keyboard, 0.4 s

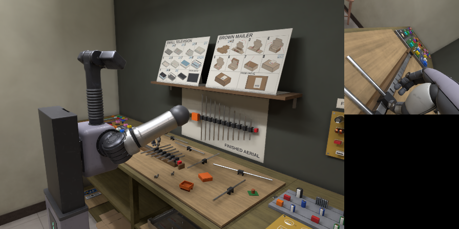R -97 493 1341, -6 99 8, -61 -10 79, 20, tips 12 23 104, 20 55 105, 5 55 106, -8 35 50. Base. Camera 572, 0 22 98, 100 0 0

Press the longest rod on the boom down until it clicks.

> a5 f8 w10 i1 j1 ring 0 -1 3
